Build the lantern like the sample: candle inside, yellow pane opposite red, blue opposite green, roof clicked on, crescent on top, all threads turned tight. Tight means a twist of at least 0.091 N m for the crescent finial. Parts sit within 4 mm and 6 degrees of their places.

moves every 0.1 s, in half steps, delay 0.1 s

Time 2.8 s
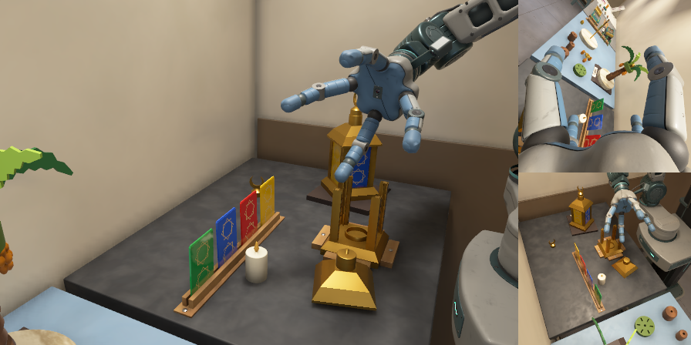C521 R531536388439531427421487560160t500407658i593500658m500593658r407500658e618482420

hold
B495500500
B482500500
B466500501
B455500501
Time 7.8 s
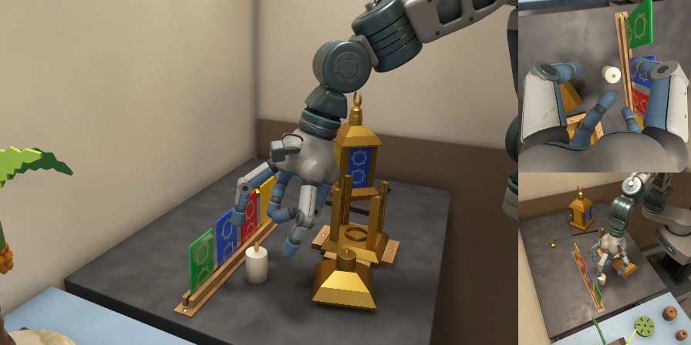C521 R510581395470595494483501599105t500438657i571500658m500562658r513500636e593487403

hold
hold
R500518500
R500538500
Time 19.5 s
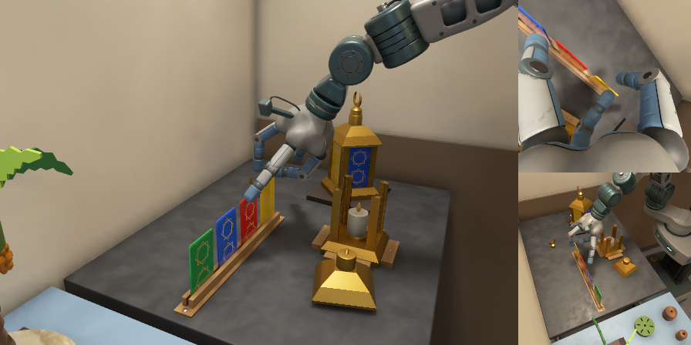C521 R508576434455587521543500590160t500387647i539500658m500612647r509500641e601488410

R499538502502502501500
R497528503
R494520500500500500500
R496510500
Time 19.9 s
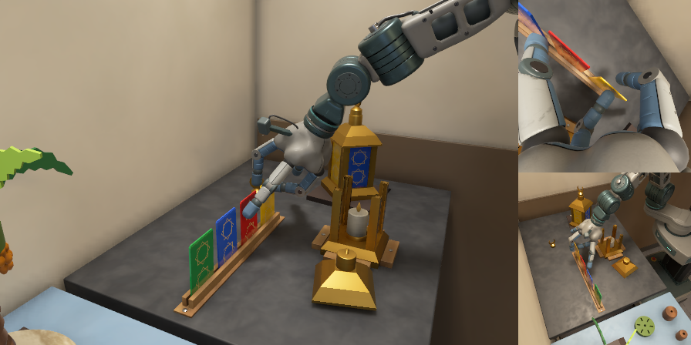C521 R508584435455587522544500590160t500387647i539500658m500612647r509500641e598489410

hold
hold
hold
Ri491500502
hold
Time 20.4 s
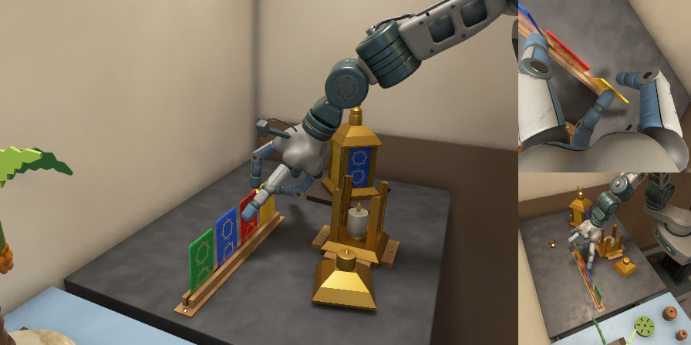C521 R507585435455587521543500590160t500387647i539500658m500612647r509500641e597490410

Ri490500501
Ri487500499
Ri487500498
hold
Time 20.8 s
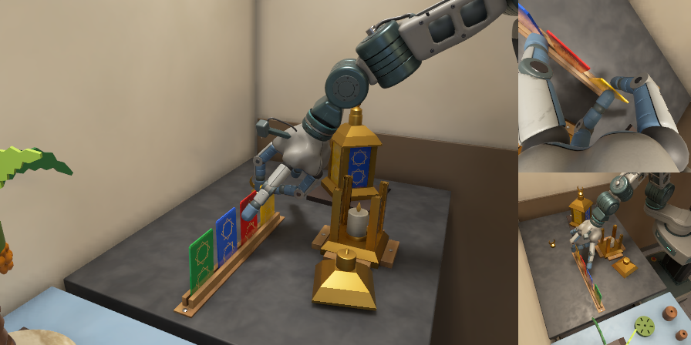C521 R507585435455587521543500590160t500387647i525500659m500612647r509500641e597490410

hold
Ri494500498
Ri491500497r501500500
Ri489500496
Ri488500494r502500499
Ri487500493r503500498
Ri486500493r504500498
R500490500
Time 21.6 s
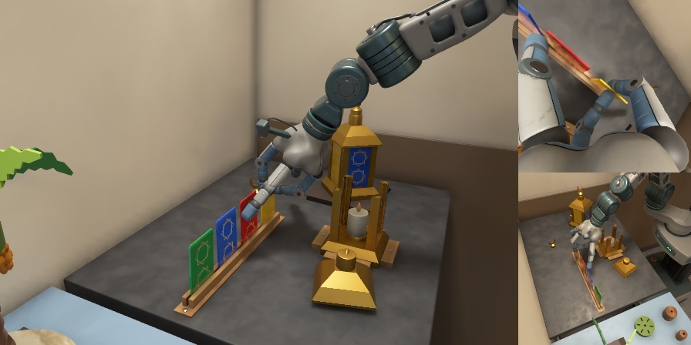C521 R507585435455587521543500590160t500387647i519500658m500612647r508500642e597490410

R500470500
R508446496
R522430491
R543424482
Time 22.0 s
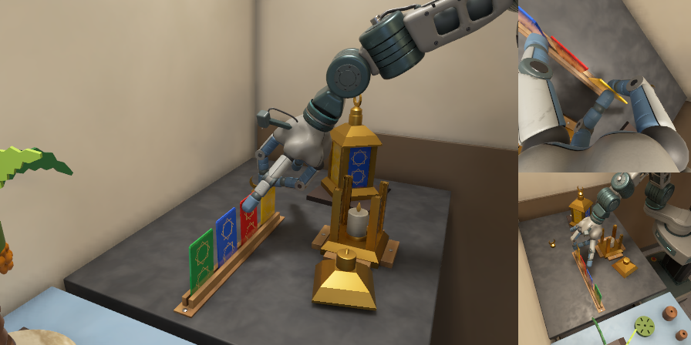C521 R508581435455587521543500590160t500387647i519500658m500612647r508500642e600488410

R563426472
R579430465
R587434462
R583440465
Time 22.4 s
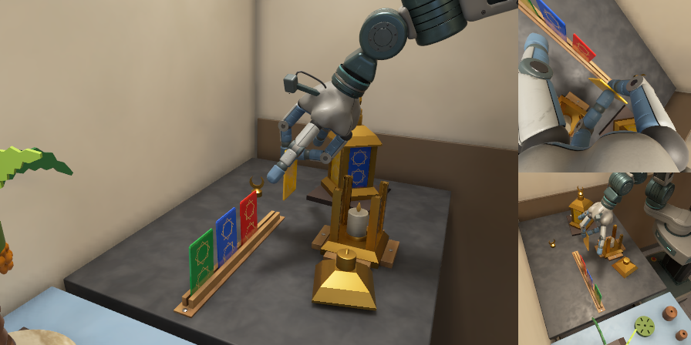C521 R520563429454586521543500590160t500387647i519500658m500612647r508500642e617484407

R576448468
R565462473
R553480477
R533494485
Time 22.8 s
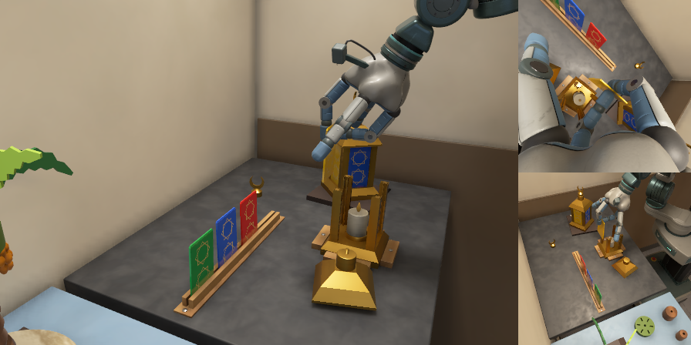C521 R536552422454586521543500590160t500387647i519500658m500612647r508500642e636483407

R515500493
hold
hold
hold
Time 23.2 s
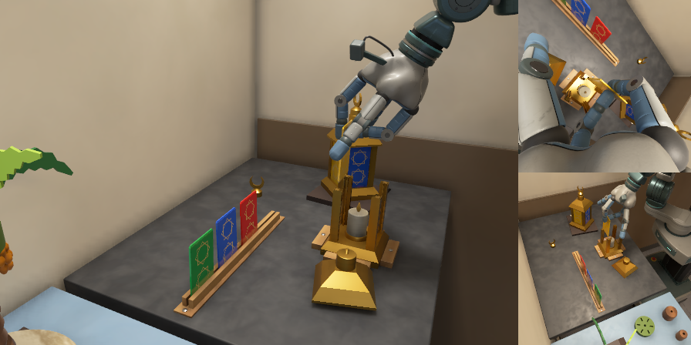C521 R541551420455587521543500590160t500387647i519500658m500612647r508500642e641484408

R498504499
R496510499501498498500
R498516499
R500518500
R502520501
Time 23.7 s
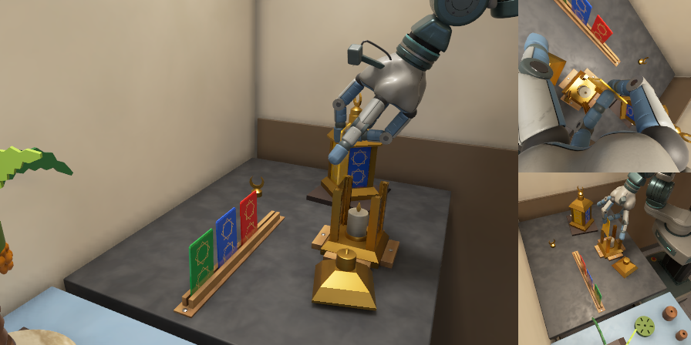C521 R540553420456587521543500590160t500387647i519500658m500612647r508500642e639484408

R500524500
R500530500
R500532500
R500538500
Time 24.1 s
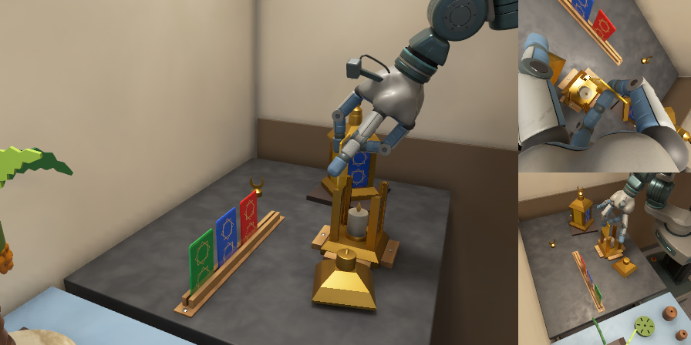C521 R540558420456587521543500590160t500387647i519500658m500612647r508500642e638484408

R500542500
R501544498
R503544499
R502542501
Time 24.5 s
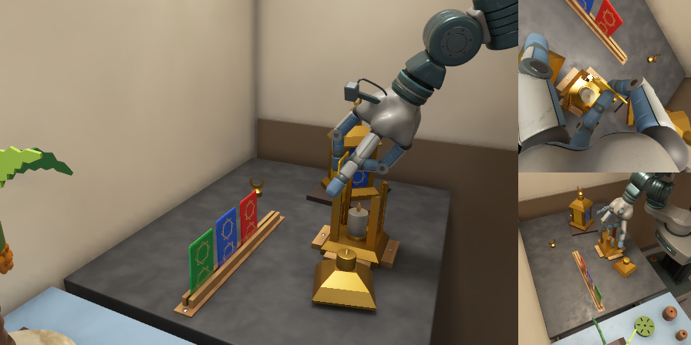C521 R540567420456587521543500590160t500387647i519500658m500612647r508500642e635483407

R500538500
R500532500
R500528500
R500524500
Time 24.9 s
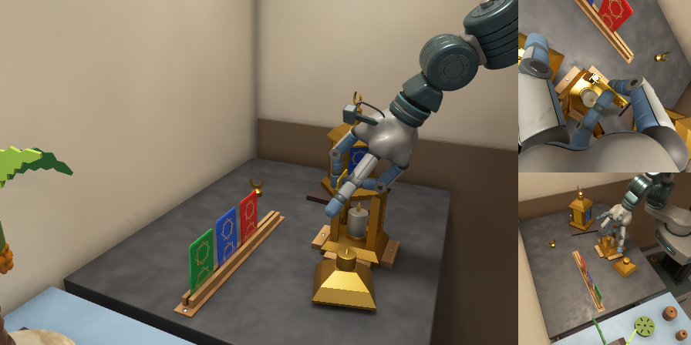C521 R541575420456587521543500590160t500387647i519500658m500612647r508500642e632483407

R500520500
R500510500
hold
Ri497500498r501500499
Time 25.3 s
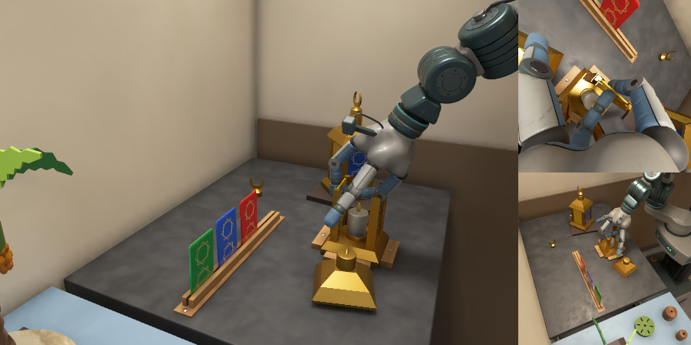C521 R541579420455587521543500590160t500387647i520500658m500612647r508500642e629483407

Ri495500497r501500498
Ri493500496
Ri509500499r501500498
Ri509500499
Ri509500499r502500499
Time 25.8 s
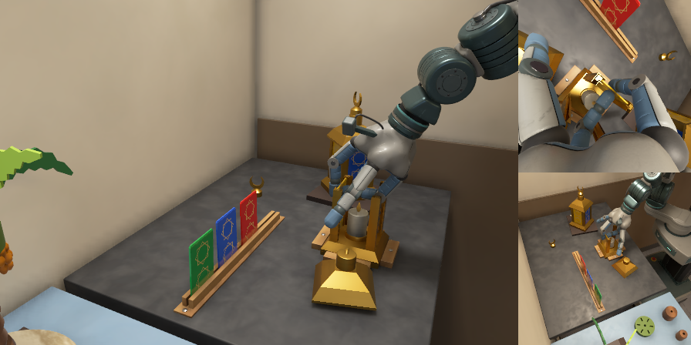C521 R541579420456587521543500590160t500387647i524500657m500612647r509500640e629483407

Ri513500501r501500501
Rr500500501
Ri506500502r499500502
R500500500r498500502
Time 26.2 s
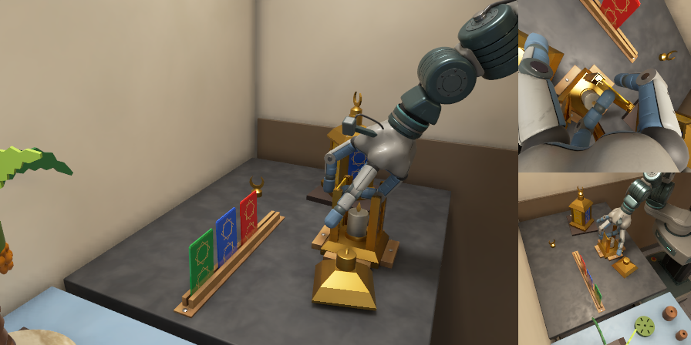C521 R541579420456587521543500590160t500387647i536500658m500612647r509500641e629483407

hold
Rr498500502
Rr499500500
Rr500500499
Rr501500499
Ri500500499r501500499
R500498500i501500499
R503488499
R505472498
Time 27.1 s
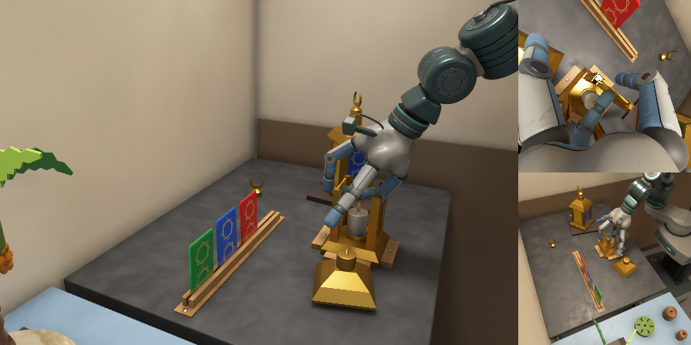C521 R541579420456587521543500590160t500387647i538500658m500612647r508500641e629483407

R505454498
R496444499
R467446498
R437456496i501500499
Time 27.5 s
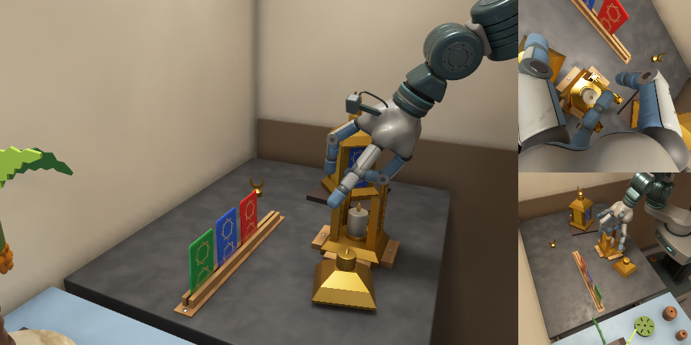C521 R540569420455587521543500590160t500387647i538500658m500612647r508500641e635483407

R413482494500502500500
R401506491
R395518491
R396520492
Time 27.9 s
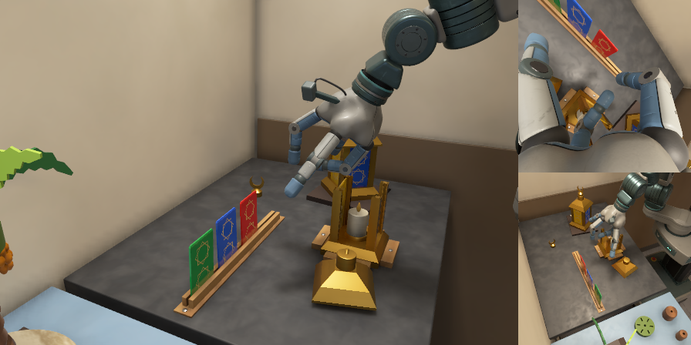C521 R522566418456587521543500590160t500387647i539500657m500612647r508500641e620483406

R407520493e411520493
R421522494
R444528496
R462530494
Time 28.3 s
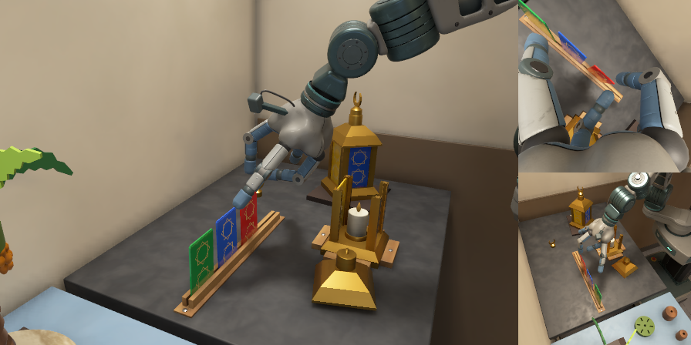C521 R505570417456587522544500590160t500387647i539500657m500612647r508500641e600486404

R482520498
hold
hold
hold
R500516500
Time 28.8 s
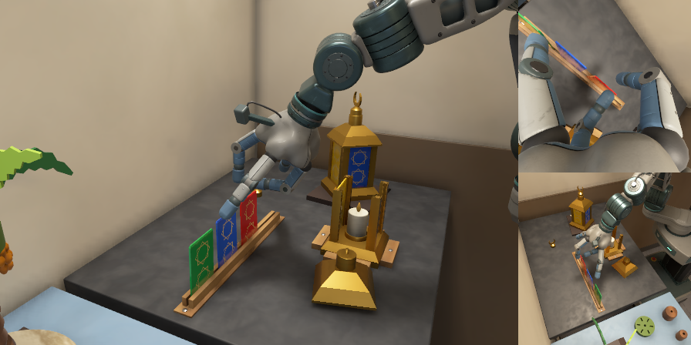C521 R500574416456587522543500590160t500387647i539500657m500612647r508500641e594488403

R500534500
R500542500
R500538500
R497528501499500502500
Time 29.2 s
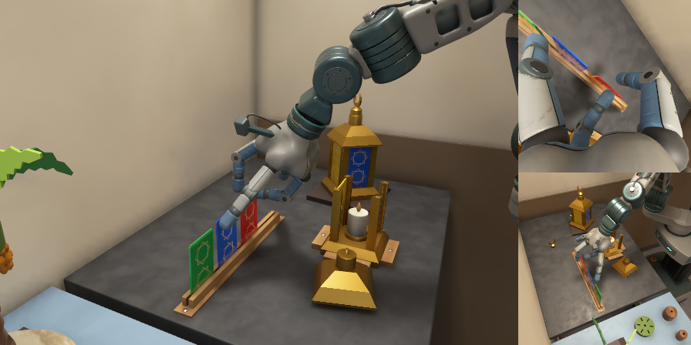C521 R500580417456587522543500590160t500387647i539500657m500612647r508500641e592489403

R495522502
hold
R498504499
hold
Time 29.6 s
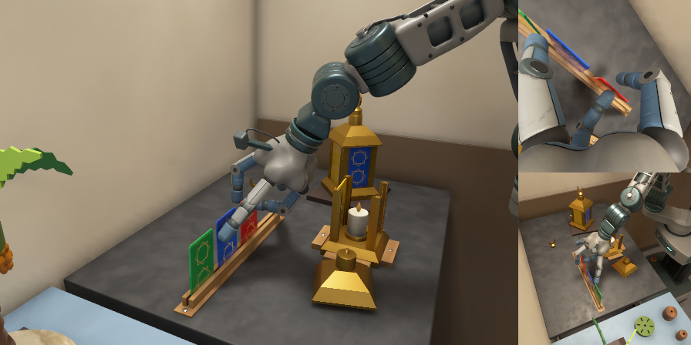C521 R499585417455587521543500590160t500387647i539500657m500612647r508500641e589491403

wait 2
Ri491500502
hold
Ri491500502
Ri488500500
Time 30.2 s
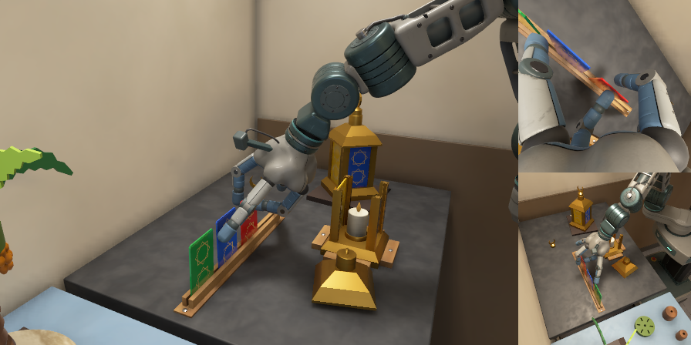C521 R499585417455587521543500590160t500387647i534500659m500612647r508500641e589491403

Ri487500498
hold
hold
Ri494500498
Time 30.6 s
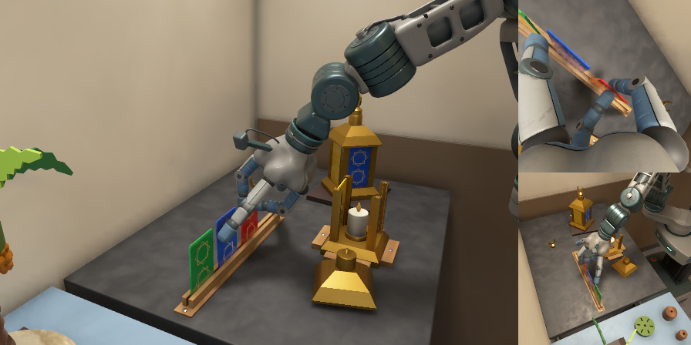C521 R499585417455587521543500590160t500387647i521500658m500612647r508500641e589491403

Ri491500498r501500500
Ri489500497r502500499
Ri488500496
Ri487500494r504500498
Ri487500493r505500497
R500490500
R500470500
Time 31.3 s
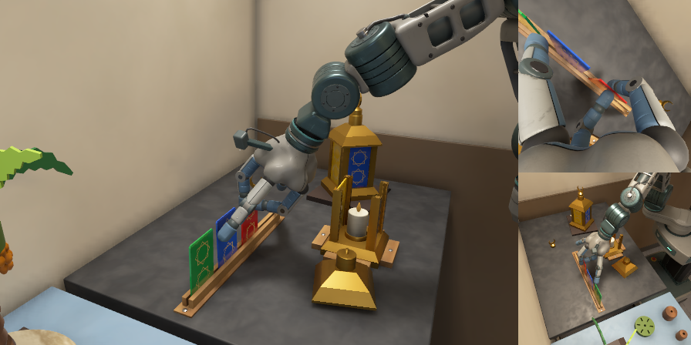C521 R499584417455587521543501590160t500387647i519500659m500612647r508500642e589491403

R504444500
R513426500
R528416500
R550412497
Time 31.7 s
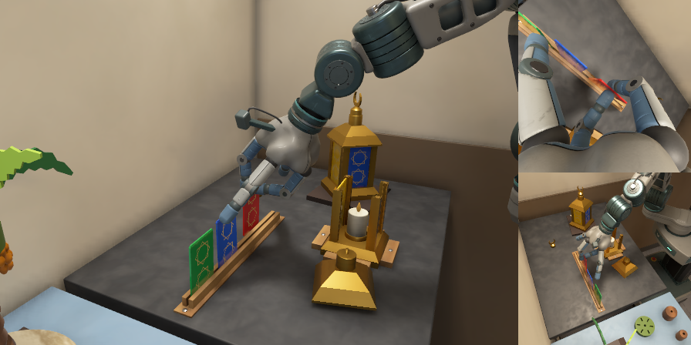C521 R500574417455587521543501590160t500387647i519500659m500612647r508500642e595488403

R574420495
R589434494501500498500
R601450492
R607464493
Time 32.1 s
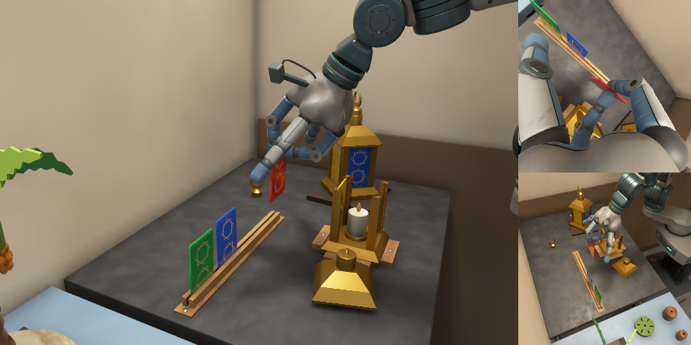C521 R512559416454586521543501590160t500387647i519500659m500612647r508500642e613483404

R612472492499500497500
R613478493
R609484493e600510528
R598488493
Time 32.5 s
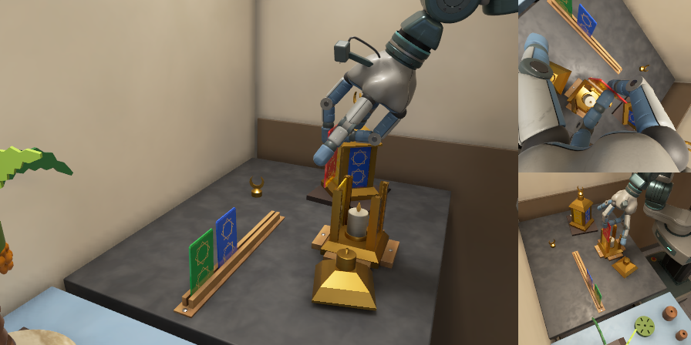C521 R534551414454586521543501590160t500387647i519500659m500612647r508500642e636484409

R582496496
R561508497
R537512497
R518508498
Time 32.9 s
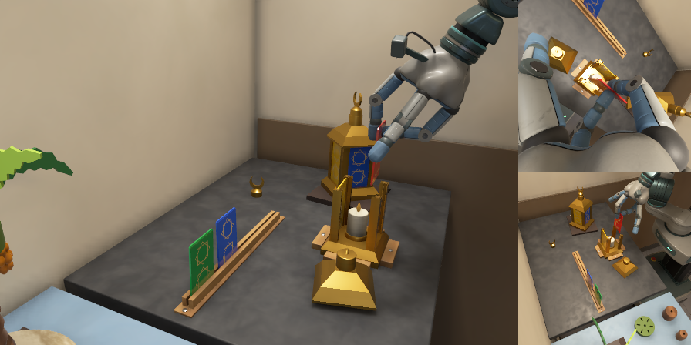C521 R555550413455587521543501590160t500387647i519500659m500612647r508500642e652486415

hold
hold
hold
R499506497
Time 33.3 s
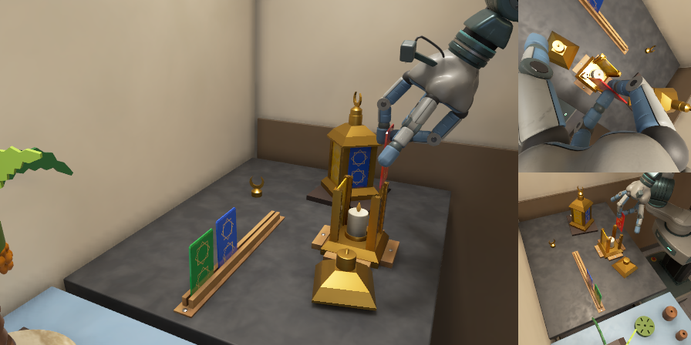C521 R557551413455587521543500590160t500387647i519500659m500612647r508500642e653487416

R500512496
R500516496
R501518498
R500520500
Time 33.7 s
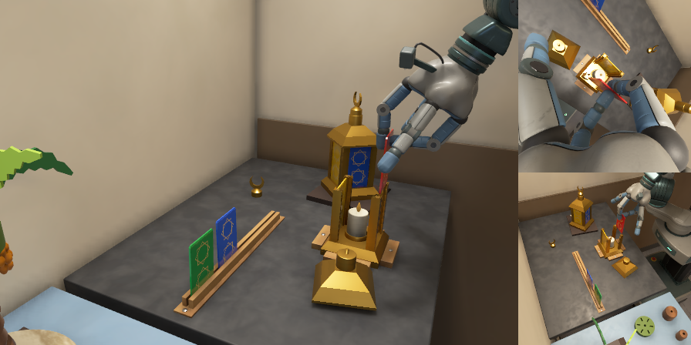C521 R557553412455587521543500590160t500387647i519500659m500612647r508500642e653487416

R500524500
R500530500
R499534502e497494486
R500538500e495490479
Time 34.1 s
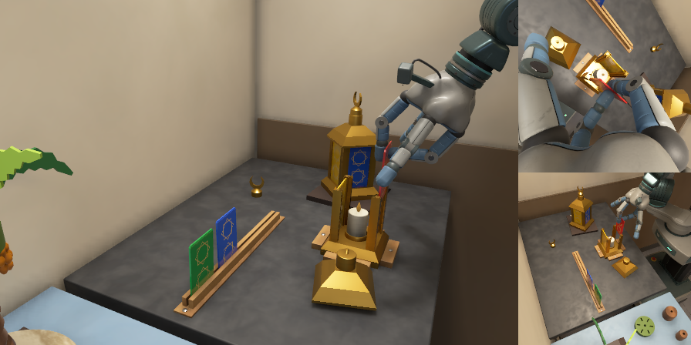C521 R557559412455587521543500590160t500387647i519500659m500612647r508500642e652487416

R503540499e493488478
R502542501e491490479
R500544500e487490478
R500542500e484492479
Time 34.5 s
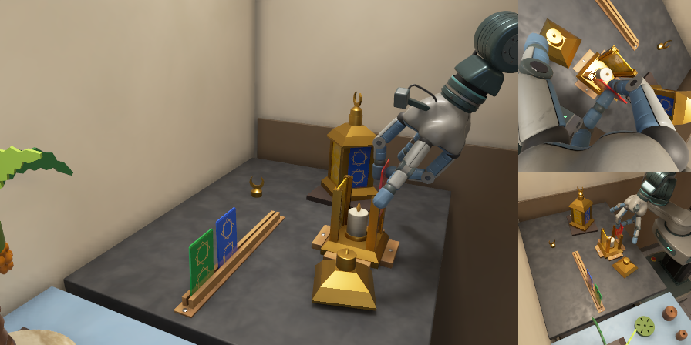C521 R557568412456587521543500590160t500387647i519500659m500612647r508500642e650484412

R500538500e483494481
R500532500e485496484
R501528498e485498488
R503524499e488498491
